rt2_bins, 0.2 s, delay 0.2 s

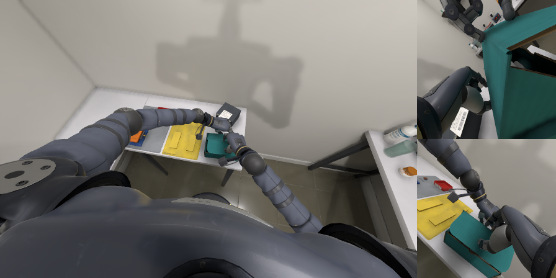R 411 -4 161, 19 30 -94, 91 30 28, 22, tips 15 20 124, 15 72 125, 6 43 74, -10 40 66, -22 39 59. L 529 -1 63, 18 -30 -94, -1 95 -31, 21, tips 15 -21 124, 15 -72 125, 7 -43 74, -10 -40 66, -21 -39 60. Base. Head 12 62. Camera 112 14 768, 45 10 -89, 21 -98 0

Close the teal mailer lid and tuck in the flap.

0 131 127 122 122 101 122 198 128 128 128 128 128 128 128 128 128 128 128 128 128 128 128 128 128 128 128 128 128 199 128 128 128 128 128 128 128 128 128 128 128 128 128 128 128 128 128 128 128 128
